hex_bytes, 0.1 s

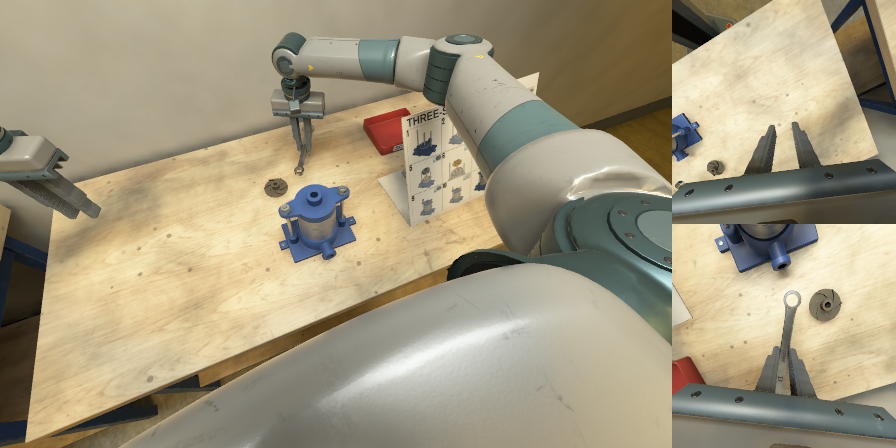R -93 593 611, 1 100 0, -99 1 10, 17. L -492 450 291, 0 100 0, -100 0 -5, 30. Base. Head -28 60. Camera 687, 0 87 50, 100 0 0

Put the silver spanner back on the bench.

7E186F8727FF800A7BFFF800800800800800800C4E800800800800800
